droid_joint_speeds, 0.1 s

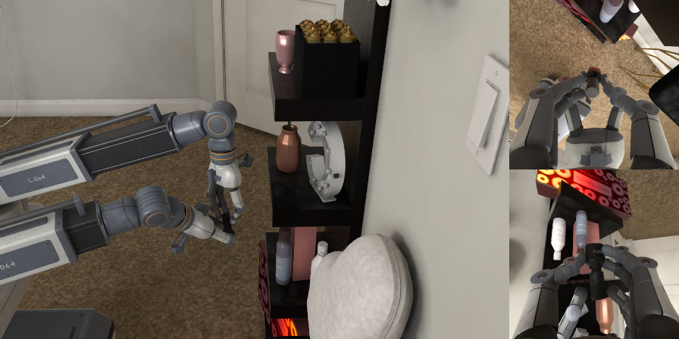R joints -16 100 46 21 -55 -119, 633 76 207, 58 48 -66, -64 77 0, 20, tips 0 -19 145, 12 18 146, -12 19 146. L joints -8 110 200 1 -107 136, 638 83 258, 4 -3 -100, 61 -79 4, 25, tips 0 22 146, 12 -21 147, -12 -21 146. Torso joints 186. Camera 677 -922 967, 2 86 -50, 100 -2 0

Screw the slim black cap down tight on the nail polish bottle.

[0.00, 0.00, -0.001, 0.00, 0.00, 0.00, 0.95, 0.000, 0.000, 0.000, 0.000, 0.000, 0.000, 0.000, 0.000, 0.000, -0.01, 0.01, 0.002, 0.00, -0.01, 1.13, 0.80, 0.000, 0.000, 0.000, 0.000, 0.000, 0.000, 0.000, 0.000, 0.000, 0.000]
